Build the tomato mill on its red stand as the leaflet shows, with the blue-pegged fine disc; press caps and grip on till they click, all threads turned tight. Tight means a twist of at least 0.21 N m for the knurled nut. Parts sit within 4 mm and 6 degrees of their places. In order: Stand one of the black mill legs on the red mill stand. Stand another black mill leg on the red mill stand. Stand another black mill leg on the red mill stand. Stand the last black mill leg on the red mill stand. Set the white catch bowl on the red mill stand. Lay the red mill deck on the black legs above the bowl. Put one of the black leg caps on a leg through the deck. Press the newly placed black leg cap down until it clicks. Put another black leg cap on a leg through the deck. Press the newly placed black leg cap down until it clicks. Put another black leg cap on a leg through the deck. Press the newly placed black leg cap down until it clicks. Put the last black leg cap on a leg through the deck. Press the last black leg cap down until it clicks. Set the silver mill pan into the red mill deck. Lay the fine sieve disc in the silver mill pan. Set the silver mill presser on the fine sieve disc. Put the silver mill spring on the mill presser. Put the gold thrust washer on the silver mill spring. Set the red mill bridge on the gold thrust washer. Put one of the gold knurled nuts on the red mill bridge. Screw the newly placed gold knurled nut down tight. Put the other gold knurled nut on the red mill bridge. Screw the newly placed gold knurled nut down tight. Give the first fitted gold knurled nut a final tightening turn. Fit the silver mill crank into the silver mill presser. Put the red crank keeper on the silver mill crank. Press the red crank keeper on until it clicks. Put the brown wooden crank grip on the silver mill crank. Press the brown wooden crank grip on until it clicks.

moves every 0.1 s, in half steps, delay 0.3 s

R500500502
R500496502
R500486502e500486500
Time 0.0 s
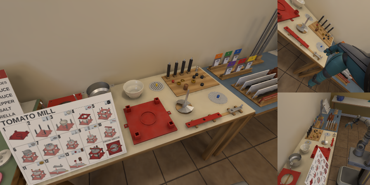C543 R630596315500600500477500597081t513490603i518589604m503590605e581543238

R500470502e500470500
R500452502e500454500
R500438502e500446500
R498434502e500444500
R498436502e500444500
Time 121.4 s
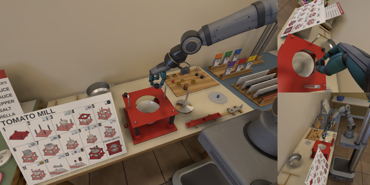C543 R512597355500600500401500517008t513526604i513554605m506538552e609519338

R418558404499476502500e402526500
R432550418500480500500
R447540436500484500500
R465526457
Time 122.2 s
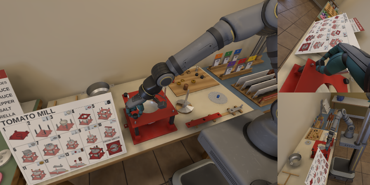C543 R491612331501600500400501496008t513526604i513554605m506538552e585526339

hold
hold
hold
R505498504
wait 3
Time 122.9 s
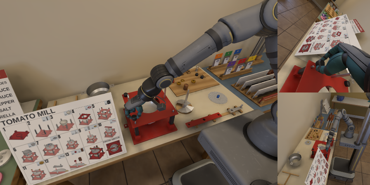C543 R490612330500600500400500495008t513526604i513554605m506538552e584525339

hold
R503512497
R504524495497500501500
R504530495
R504528500
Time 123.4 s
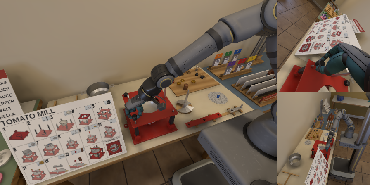C543 R491612331500600500400500495008t513526604i513554605m506538552e584525339

R504522501
R502520501
R502518501
R502514501
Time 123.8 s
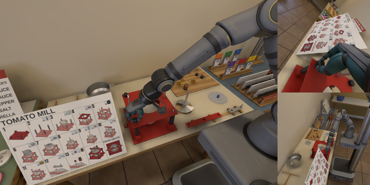C543 R491617330499600499400499495008t513526604i513554605m506538552e582526339

R501510503
R502504501
hold
hold
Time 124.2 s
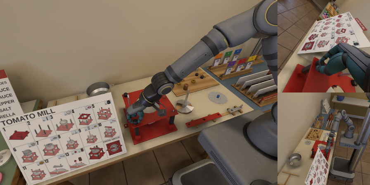C543 R491619330499600499400499495008t513526604i513554605m506538552e581527338

Rt501508498i501491498
R501498503t500503499i500497499
Rt500499500i500501500
Rt500499500i500501500
Rt500498500i500502500
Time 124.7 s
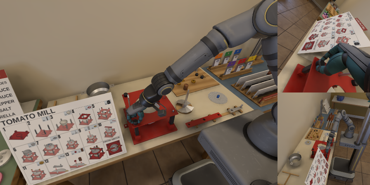C543 R491620330499600499400499495008t513525604i513554605m506538552e581527338

R502498501t500498500i500502500
Rt500494500i500506500m500500502
Rt500493500i500506500m500499505
R502494501
R502480501m500500505
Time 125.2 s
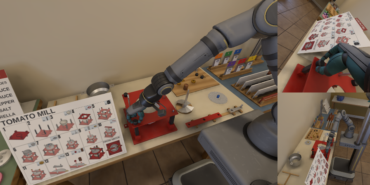C543 R491620330499600499400499495012t512523604i513557605m506538552e581527338

R502466501i500501500m500500505
R502462501m500500505
R493468502
R471482502501500498500
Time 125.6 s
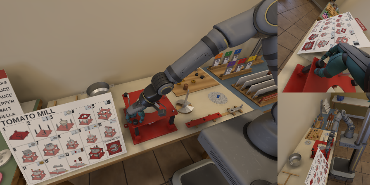C543 R491618330499600499400499495021t512517604i513562605m506537558e582526339

R453496500
R460512500
R477520500
R493520502
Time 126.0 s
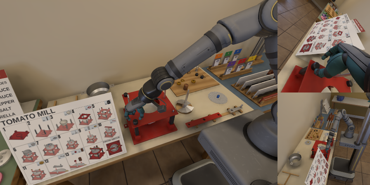C543 R489614330500600499400500495021t512516604i513562605m506537562e581527339

R499518502
R502520501
R501522503
hold
